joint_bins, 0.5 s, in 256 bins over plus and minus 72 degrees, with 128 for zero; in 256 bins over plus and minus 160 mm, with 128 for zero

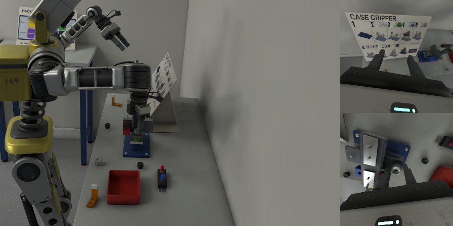R joints 102 28 -116 111 94 -68 -116, 383 -86 109, 0 0 -100, 27 -96 0, 35. L joints -1 66 40 126 -89 87 -1, 393 354 329, 66 -34 -67, -46 -89 0, 62. Torso joints 473. Base. Camera 99 -1420 821, 27 87 -42, 96 -26 8

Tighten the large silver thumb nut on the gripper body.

127 128 129 128 127 127 84 82 128 128 128 128 128 128 128 145 128 128 128 128
